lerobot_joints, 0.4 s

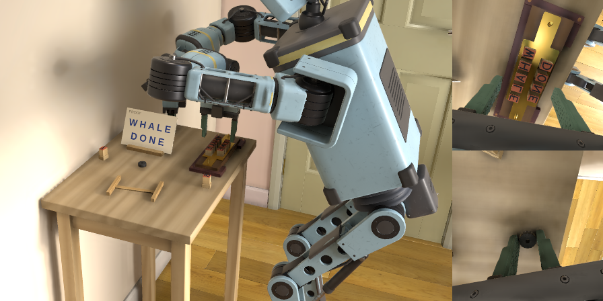R joints 121 14 -108 81 -85 74 -131, 545 -51 15, 0 -1 -100, 29 -96 1, 27. L joints 128 24 -104 128 -92 76 18, 353 55 72, 4 -3 -100, -100 -8 -3, 75. Torso joints 379. Base. Camera -129 1587 863, 25 -85 -46, -95 -31 5
{"right_j1.pos": 120.9, "right_j2.pos": 14.1, "right_j3.pos": -108.1, "right_j4.pos": 81.1, "right_j5.pos": -85.4, "right_j6.pos": 73.5, "right_j7.pos": -130.5, "right_grip.pos": 24, "left_j1.pos": 127.8, "left_j2.pos": 23.6, "left_j3.pos": -104.1, "left_j4.pos": 127.5, "left_j5.pos": -92.4, "left_j6.pos": 75.7, "left_j7.pos": 18.2, "left_grip.pos": 68, "t1.pos": 378.9, "forward.pos": 0.0, "left.pos": 0.0, "turn_left.pos": 0.0}

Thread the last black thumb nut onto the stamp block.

{"right_j1.pos": 121.3, "right_j2.pos": 14.3, "right_j3.pos": -107.9, "right_j4.pos": 81.4, "right_j5.pos": -85.3, "right_j6.pos": 73.8, "right_j7.pos": -130.5, "right_grip.pos": 17, "left_j1.pos": 127.7, "left_j2.pos": 36.0, "left_j3.pos": -105.3, "left_j4.pos": 133.7, "left_j5.pos": -105.3, "left_j6.pos": 74.7, "left_j7.pos": 58.3, "left_grip.pos": 36, "t1.pos": 378.3, "forward.pos": 0.0, "left.pos": 0.2, "turn_left.pos": 0.0}
